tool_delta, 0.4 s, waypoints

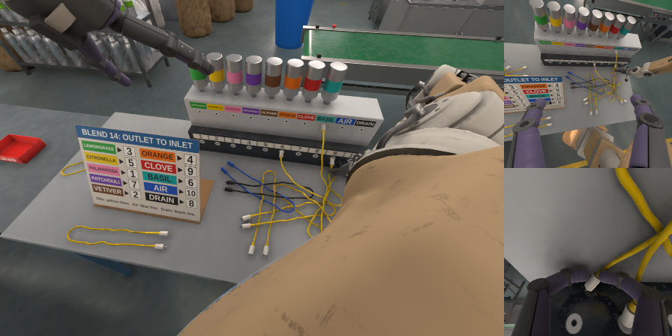R 378 702 506, 7 89 45, -98 -2 18, 12, tips 0 -7 130, 0 22 128. L -134 151 290, 33 82 48, 94 -25 -22, 126, tips 0 75 146, 0 -74 147. Base. Head -45 52. Camera 706, 0 79 61, 100 0 0

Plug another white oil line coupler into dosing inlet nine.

R500500504502500500499t500504500i500501502 L500500500 B500500500
